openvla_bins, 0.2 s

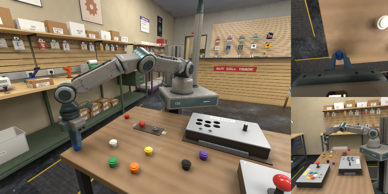R -300 197 564, 2 95 30, 88 12 -46, 23. Base. Camera 391, -2 -95 -31

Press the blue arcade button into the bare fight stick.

129 124 126 128 128 128 0 128 128 128
